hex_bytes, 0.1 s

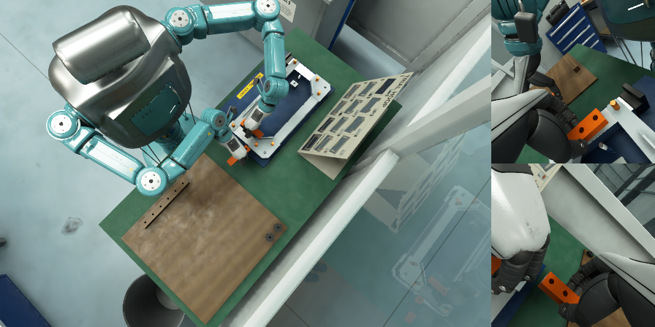R -26 1092 290, -1 100 0, 64 0 -77, 20, tips 15 30 124, 22 65 125, 5 66 125. L 29 1092 401, 0 100 0, 62 0 79, 20, tips 16 -30 124, 21 -65 125, 5 -65 125. Base. Camera 1201, 0 97 23, 100 0 0

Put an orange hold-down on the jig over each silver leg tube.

8427D5804800800800F0D8008008008008008008008008007BF88C80280980F71DF10800800800800800800800800800800800800
